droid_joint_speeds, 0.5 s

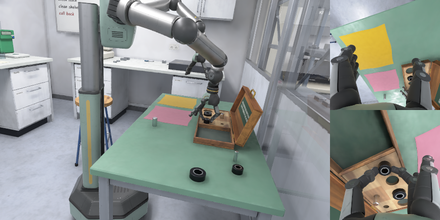R joints 76 42 -103 82 -67 -6 -12, 540 -286 49, -2 2 -100, -78 62 3, 26, tips 0 -23 144, 23 88 140, 0 20 145, -23 78 145. L joints 114 21 -135 94 -53 19 -58, 571 170 204, 0 0 -100, 79 -61 0, 126, tips 0 76 145, 23 -74 147, 0 -74 147, -23 -74 147. Torso joints 854. Base. Camera 183 -1344 465, 11 94 -33, 99 -9 8

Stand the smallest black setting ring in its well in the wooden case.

[-0.01, -0.01, 0.00, -0.02, 0.02, 0.00, -0.01, 0.91, 0.000, 0.000, 0.000, 0.000, 0.000, 0.000, 0.000, 0.000, 0.000, 0.000, 0.000, 0.000, 0.00, 0.00, 0.00, 0.00, 0.00, 0.00, 0.00, 0.00, 0.000, 0.000, 0.000, 0.000, 0.000, 0.000, 0.000, 0.000, 0.000, 0.000, 0.000, 0.000, 0.000, 0.000, 0.000, 0.000]
